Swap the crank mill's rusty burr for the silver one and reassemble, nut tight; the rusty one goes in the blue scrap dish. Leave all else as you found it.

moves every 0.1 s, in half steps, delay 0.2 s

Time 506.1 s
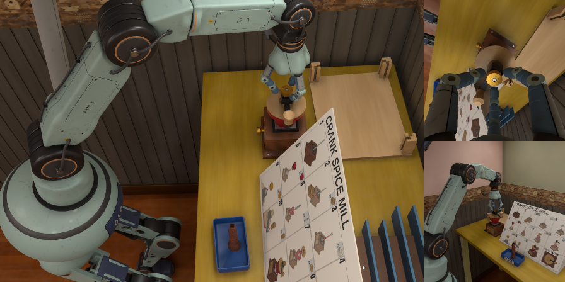C554 R527726454500600500598500517039t500473646i524514647m476514647e446649426

R500500500501396502500
R500500500501396502500
R500500500502396499500
R500500500502396499500
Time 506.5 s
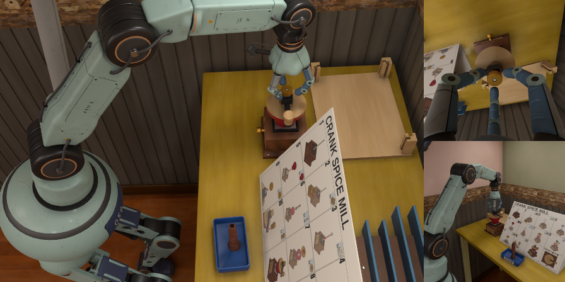C554 R527726454500600500564500576039t500473646i524514647m476514647e446649427

R500500500500396500500
R500500500500396500500
R500500500500396500500
R500500500502396499500
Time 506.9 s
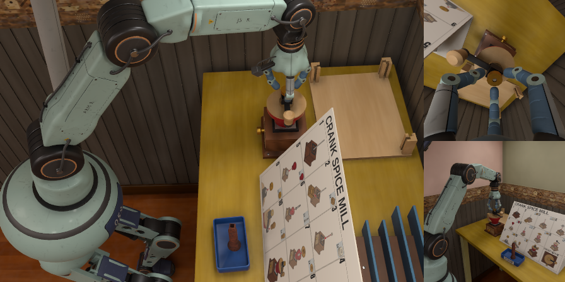C554 R528726454500600500481500598039t500473646i524514647m476514647e446649427

R500500500502394499500
R500500500500394500500
R500500500500394500500
R500500500500396500500
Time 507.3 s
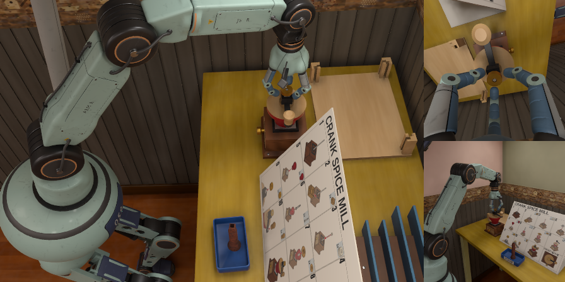C554 R527726454500600500416500555039t500473646i524514647m476514647e446649427

R500500500502398499500
R500500500502418499500
R500500500500462500500
R500500500500490500500
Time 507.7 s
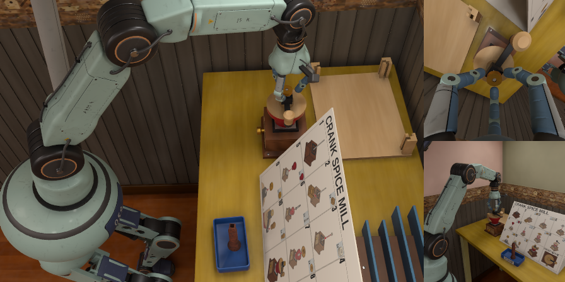C554 R528726454500600500400500491039t500473646i524514647m476514647e446649427

hold
hold
Rt500505500i495497500m504498500
hold
Rt500505500i495497500m504498500
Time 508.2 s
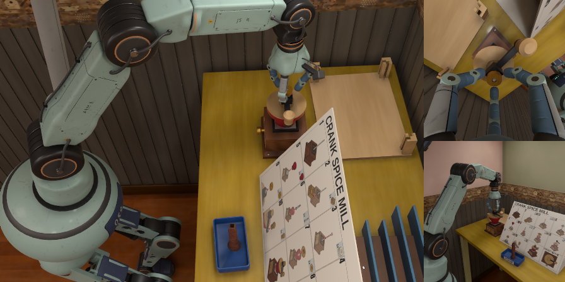C554 R528726454500600500402500481039t500473646i524514647m476514647e446649426

Rt500505500i495497500m504497500
Rt500505500i495497500m504497500
Rt500499500i499500500m504497500
R500500500t500503499i496498498m503498499
